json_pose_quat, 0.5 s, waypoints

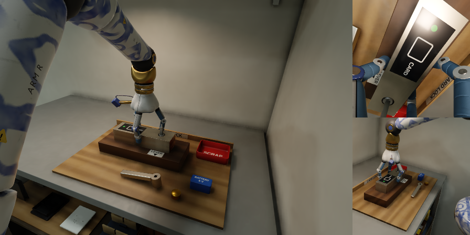R 590 11 84, 0 0 -100, 99 -16 0, 74, tips 0 -49 147, 37 22 147, -36 22 147. Camera 56 -186 411, 89 15 -43, 19 -98 4
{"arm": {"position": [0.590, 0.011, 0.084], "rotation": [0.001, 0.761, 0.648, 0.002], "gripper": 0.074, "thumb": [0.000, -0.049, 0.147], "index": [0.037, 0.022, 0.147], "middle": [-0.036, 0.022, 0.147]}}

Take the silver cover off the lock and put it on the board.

{"arm": {"gripper": 0.045, "thumb": [0.000, -0.030, 0.144], "index": [0.019, 0.009, 0.142], "middle": [-0.019, 0.009, 0.142]}}
